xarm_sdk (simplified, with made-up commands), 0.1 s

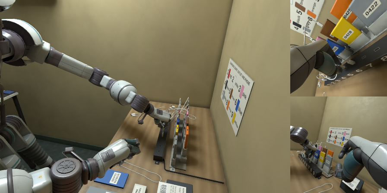R 614 -304 224, 49 52 -70, 76 14 64, 8, tips 24 38 133, 26 79 135, 9 54 93. L 825 57 85, 20 37 -91, -98 17 -14, 0, tips 20 -46 154, 25 -68 156, 9 -56 80. Base. Camera 610 -799 718, 10 89 -44, 99 -10 2
right.set_servo_cartesian([613.8, -303.7, 223.7, 137.6, -19.0, 117.0])
right.set_gripper_position(58)
right.move_thumb(24.1, 37.9, 132.9)
right.move_index(26.4, 78.6, 135.5)
right.move_middle(8.7, 54.3, 92.5)
left.set_servo_cartesian([824.6, 57.1, 85.4, -171.2, 23.4, -96.4])
left.set_gripper_position(0)
left.move_thumb(19.9, -45.8, 153.9)
left.move_index(24.8, -68.4, 156.1)
left.move_middle(8.7, -55.6, 79.6)
base.move(0.0, 0.0, 0.0)

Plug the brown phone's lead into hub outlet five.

right.set_servo_cartesian([613.7, -303.8, 223.6, 137.6, -19.0, 117.0])
right.set_gripper_position(62)
right.move_index(26.4, 78.5, 135.5)
right.move_middle(8.7, 54.6, 92.2)
left.set_servo_cartesian([827.5, 60.6, 82.1, -171.8, 21.6, -96.8])
left.move_thumb(21.9, -56.2, 151.0)
left.move_index(26.4, -56.8, 152.9)
left.move_middle(8.7, -55.6, 79.7)
base.move(0.0, 0.1, 0.0)
